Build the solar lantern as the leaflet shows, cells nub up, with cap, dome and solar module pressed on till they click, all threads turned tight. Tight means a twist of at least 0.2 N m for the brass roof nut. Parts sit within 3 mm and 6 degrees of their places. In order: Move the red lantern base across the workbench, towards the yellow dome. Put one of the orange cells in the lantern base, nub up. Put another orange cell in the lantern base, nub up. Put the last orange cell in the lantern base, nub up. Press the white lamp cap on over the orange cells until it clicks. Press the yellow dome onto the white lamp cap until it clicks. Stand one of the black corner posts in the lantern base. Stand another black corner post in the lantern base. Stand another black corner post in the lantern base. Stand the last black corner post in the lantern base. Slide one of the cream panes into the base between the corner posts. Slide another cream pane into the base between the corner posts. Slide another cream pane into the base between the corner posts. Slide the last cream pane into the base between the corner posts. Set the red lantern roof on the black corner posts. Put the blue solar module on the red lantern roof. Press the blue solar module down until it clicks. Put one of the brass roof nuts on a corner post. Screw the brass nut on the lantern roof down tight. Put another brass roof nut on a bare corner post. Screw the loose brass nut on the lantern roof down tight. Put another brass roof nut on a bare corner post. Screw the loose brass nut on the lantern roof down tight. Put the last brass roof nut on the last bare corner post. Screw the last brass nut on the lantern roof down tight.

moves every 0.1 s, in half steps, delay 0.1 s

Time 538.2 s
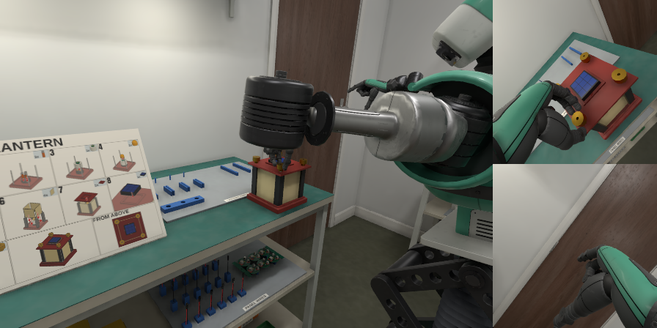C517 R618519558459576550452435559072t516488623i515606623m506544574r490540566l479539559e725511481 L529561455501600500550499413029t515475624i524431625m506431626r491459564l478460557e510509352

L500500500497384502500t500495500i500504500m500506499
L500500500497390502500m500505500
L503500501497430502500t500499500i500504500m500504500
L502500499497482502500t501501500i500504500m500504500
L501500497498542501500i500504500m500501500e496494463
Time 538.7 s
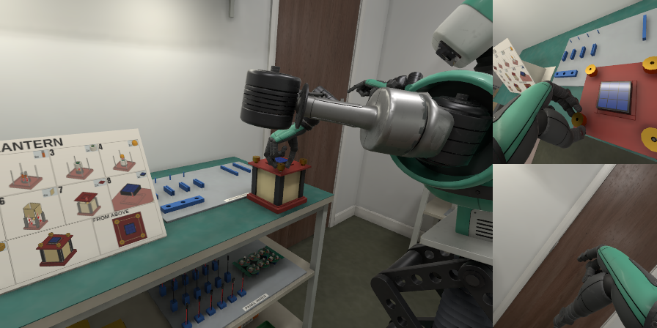C517 R618519558459576550452435559072t516488623i515606623m506544574r490540566l479539559e725511481 L529561455500600501599500486022t514473624i524435625m506436625r491459566l478461559e511507376

L501500497500588500500i500504500
L501498497500610500500t500497500i500501500m500501500
L501502497500614500500t500491498i499503499m500504498r500500499l501500499
L502500499503612501500t501486497i499506498m500507498r500500497l501499497
L502498499503608498500t501486496i499507497m500507497
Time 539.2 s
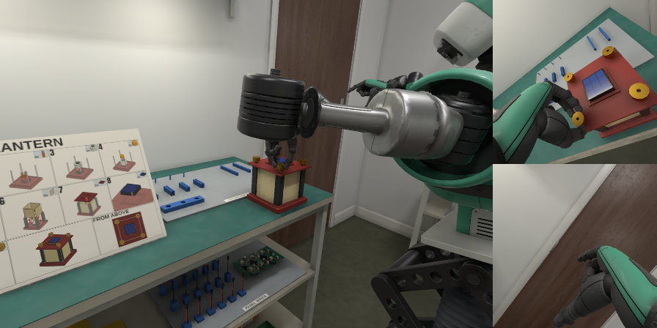C517 R618519558459576550452435559072t516488623i515606623m506544574r490540566l479539559e725511481 L529561455500600499566499425020t515472624i524436626m506437625r491459566l478461559e510510358

L500498500503604498500t501486496i499508497m500508497r499500497l501500497e509504453
L500498500503598498500r499500497l500500498
L500496500503596501500i499508498l500500498
L500496500502596499500r500500497l500500498
L500496500502596499500
